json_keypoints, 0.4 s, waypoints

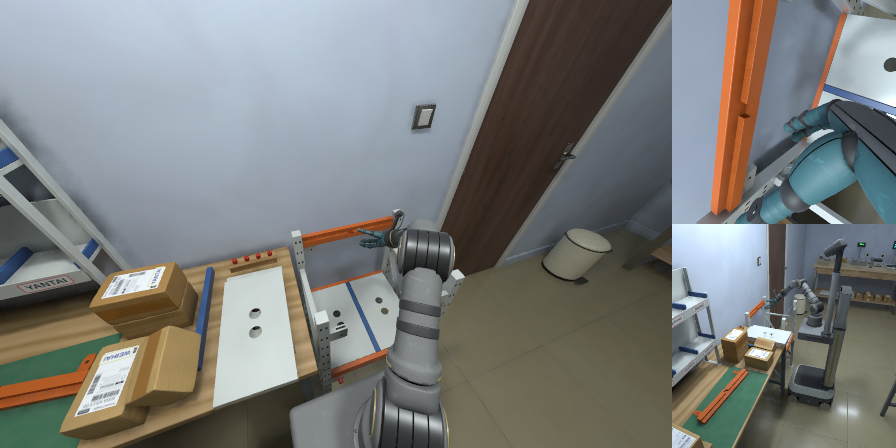R 587 -169 137, 64 77 -7, 25 -29 -93, 81, tips 13 -10 103, 18 89 104, 3 89 105. Base. Camera 21 130 711, 73 -25 -63, -33 -94 0
{"arm": {"points": [510.8, -261.0, 145.2, 575.1, -154.6, 183.8, 599.9, -183.3, 90.7], "thumb": [12.6, -10.3, 103.3], "index": [17.7, 89.1, 104.2], "middle": [3.2, 89.1, 105.4]}, "base": [0.0, 0.0, 0.000]}

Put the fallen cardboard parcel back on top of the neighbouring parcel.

{"arm": {"points": [498.6, -276.8, 189.1, 509.1, -148.9, 210.7, 563.3, -179.6, 131.7], "thumb": [12.7, -10.4, 103.6], "index": [17.6, 88.7, 104.6], "middle": [3.3, 89.3, 105.4]}}
